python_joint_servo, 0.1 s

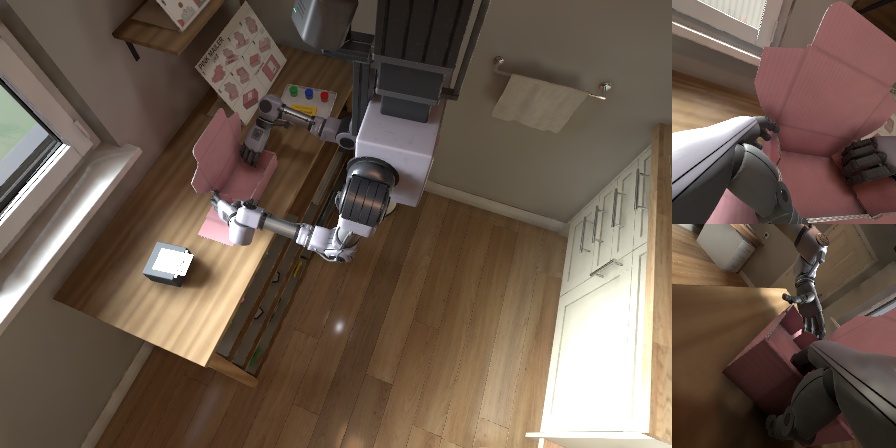R joints 21 0 83 44 -87 -86, 550 -136 22, 25 13 -96, 5 99 15, 42, tips 15 20 125, 23 78 126, 5 75 126, -13 74 122, -34 75 109. L joints 6 -5 97 43 -60 15, 535 70 60, 3 -84 -55, -100 -5 2, 96, tips 17 31 111, 28 -126 111, 5 -125 113, -17 -119 114, -42 -113 95. Torso joints 659. Base. Camera -48 689 1286, 15 -44 -88, -96 -29 -2
right.servo_j([0.369, -0.003, 1.454, 0.771, -1.517, -1.505])
right.gripper.move(0.042)
right.move_thumb(0.015, 0.020, 0.125)
right.move_index(0.023, 0.078, 0.126)
right.move_middle(0.005, 0.075, 0.126)
right.move_ring(-0.013, 0.074, 0.122)
right.move_little(-0.034, 0.075, 0.109)
left.servo_j([0.101, -0.089, 1.689, 0.752, -1.039, 0.262])
left.gripper.move(0.096)
left.move_thumb(0.017, 0.031, 0.111)
left.move_index(0.028, -0.126, 0.111)
left.move_middle(0.005, -0.125, 0.113)
left.move_ring(-0.017, -0.119, 0.114)
left.move_little(-0.042, -0.113, 0.095)
torso.move(0.659)
base.move(0.000, 0.000, 0.000)

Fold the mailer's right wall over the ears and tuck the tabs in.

right.servo_j([0.363, 0.002, 1.464, 0.773, -1.514, -1.496])
right.gripper.move(0.038)
right.move_thumb(0.015, 0.024, 0.125)
right.move_index(0.023, 0.076, 0.126)
right.move_middle(0.005, 0.076, 0.125)
right.move_ring(-0.013, 0.069, 0.122)
right.move_little(-0.033, 0.071, 0.109)
left.servo_j([0.104, -0.088, 1.667, 0.738, -1.062, 0.292])
left.move_thumb(0.015, 0.027, 0.113)
left.move_index(0.028, -0.121, 0.113)
left.move_middle(0.005, -0.123, 0.114)
left.move_ring(-0.018, -0.119, 0.114)
torso.move(0.658)
